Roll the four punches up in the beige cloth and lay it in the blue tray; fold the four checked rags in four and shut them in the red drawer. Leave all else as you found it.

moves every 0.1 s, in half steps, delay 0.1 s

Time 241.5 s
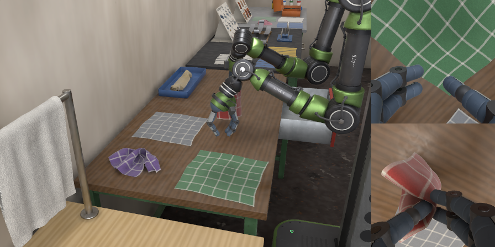C527 R548644615498600493523494403000t500491645i512505646m488504646e632622612 L530653537500600500403500477023t500521645i512480647m488480647e621624507

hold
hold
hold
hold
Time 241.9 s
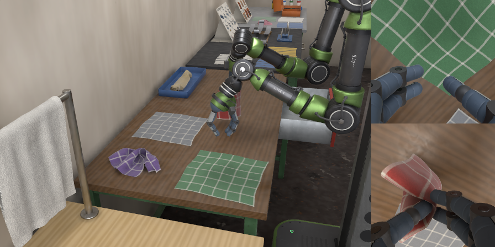C527 R548644615498600493523494403000t500491645i512505646m488504646e632622612 L530653537500600500403500477023t500521645i512480647m488480647e621624507

R513498511
R526498526502504499500
R547496547502506499500
R562494564504508499500
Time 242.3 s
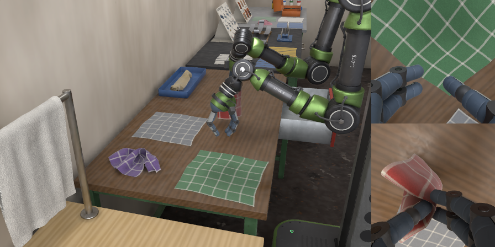C527 R549644616498600493523494403000t500491645i512505646m488504646e633623612 L530653537500600500403500477023t500521645i512480647m488480647e621624507

R573494575504510499500
R578496578504510499500
R581496579504512499500
R581496579503510497500
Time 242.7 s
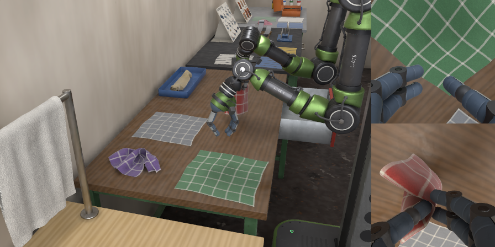C527 R559644626498600495518496402000t500491645i512505646m488504646e641624614 L530653537500600500403500477023t500521645i512480647m488480647e621624507

R583496578503512497500
R583498578503510497500
R583498578506512498500
R583498578506510498500
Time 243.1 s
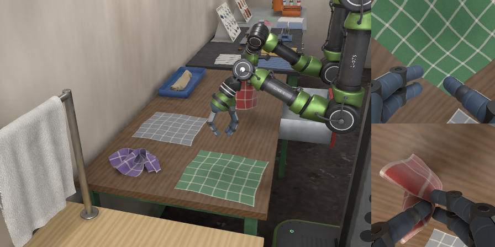C527 R571643638499600496512496401000t500491645i512505646m488504646e651624614 L530653537500600500403500477023t500521645i512480647m488480647e621624507

R584498576506510498500
R584498576504510499500
R585498573504512499500
R585498573504512499500
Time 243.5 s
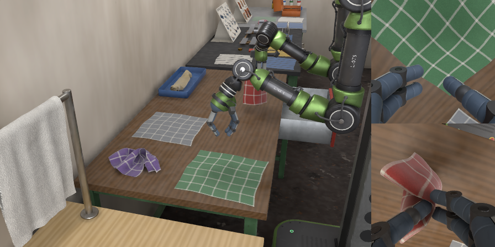C527 R583643650499600498507498400000t500491645i512505646m488504646e660623611 L530653537500600500403500477023t500521645i512480647m488480647e621624507

R585500573504512499500
R588500575504510499500
R592500576502510499500
R596500575502512499500
